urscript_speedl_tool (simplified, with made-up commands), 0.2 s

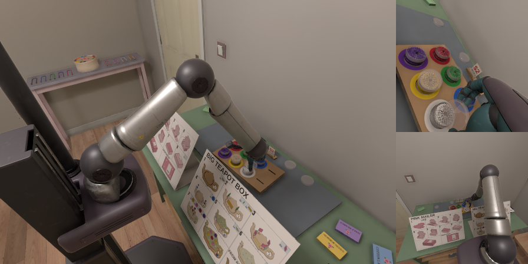R 198 725 657, 0 100 0, 37 0 93, 48, tips 15 15 124, 24 78 125, 6 76 125, -10 43 56, -22 42 51. Base. Camera 816, -4 62 78, 100 7 0

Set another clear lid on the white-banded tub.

speedl(in_tool([0.017, -0.001, 0.018, 0.00, 0.00, -0.04]), a=5)
rq_move(167)
set_thumb([0.000, 0.000, 0.000])
set_index([0.000, 0.000, 0.000])
set_middle([0.000, 0.000, 0.000])
set_ring([0.000, 0.000, 0.000])
set_little([0.000, 0.000, 0.000])
set_base([0.000, 0.000, 0.00])
